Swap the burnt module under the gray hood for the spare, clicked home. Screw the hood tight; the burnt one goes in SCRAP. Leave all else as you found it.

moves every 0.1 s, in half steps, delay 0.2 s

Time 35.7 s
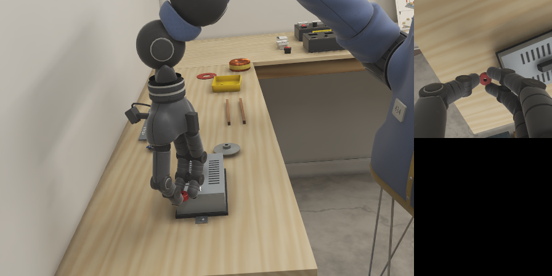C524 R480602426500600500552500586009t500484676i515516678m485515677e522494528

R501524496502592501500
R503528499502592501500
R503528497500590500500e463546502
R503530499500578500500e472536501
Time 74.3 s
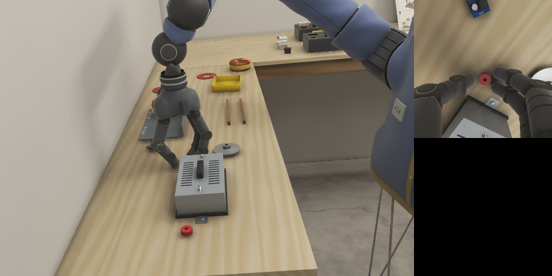C524 R476618494500600499587500549031t500474676i515527678m485527678e515502593

Rt500508498i500494499m500494499
Rt500510497i500493498m500493498
Ri500495499
R503488499t500503499
R503468499500502500500t500496502i500503501m500503501
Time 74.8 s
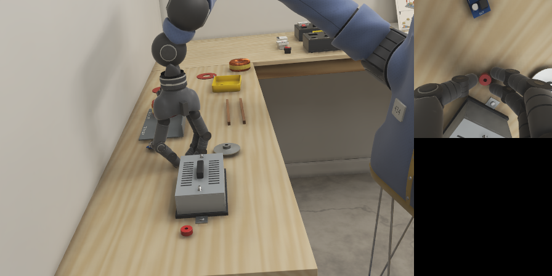C524 R476618494500600499587500549020t500480674i515522677m485522677e515502593

R503438499494508500500t500489503i500508502m500508502e521484524
R503410497481520500500t500487503i500510502m500509502e531492564
R507404486471528498500i500507501e525510587
R516424459465534496500e508532581
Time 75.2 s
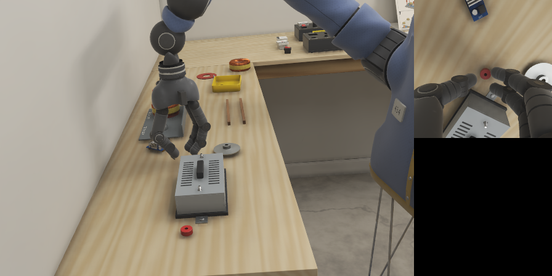C524 R476610494500600496589502546026t500476676i515524677m485525677e518499595

R528456425464536494500e486550559
R538486397463534489500e468562536
R542498386464532487500e460566522
R545502391464530487500e459568515
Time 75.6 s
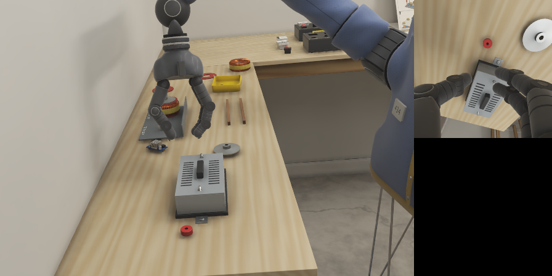C524 R480596483499596472597507521037t500469677i515529678m485529678e520504609

R537506413470524489500
R526518445479516493500
R512524472
R507514487494502498500
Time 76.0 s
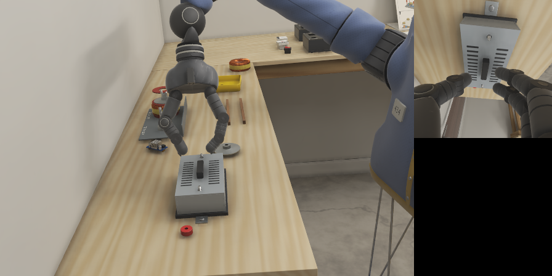C524 R488597463499588452600502501037t500469677i515529678m485529678e513515611

hold
R503498499
hold
hold
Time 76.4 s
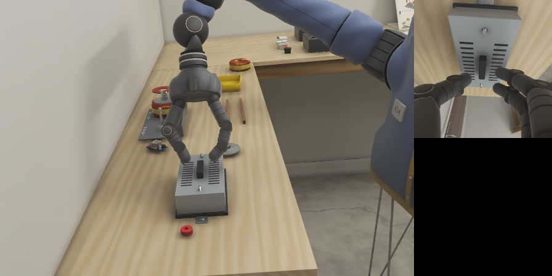C524 R489599461499586449600500499037t500469677i515529678m485529678e510519612

hold
hold
R501500498
hold
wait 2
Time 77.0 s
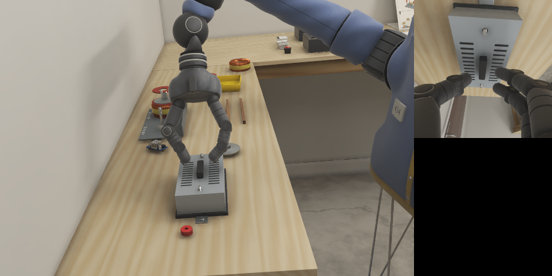C524 R488600461500586449600500499037t500469677i515529678m485529678e510520612

Rt500498501i500502501m500503501
Rt500484505i500516504m500516504
Rt500463506i500537505m500534505
Rt500447500i500546501m500551500
Rt500456495i500541497m500541497
Ri500528495m500529495
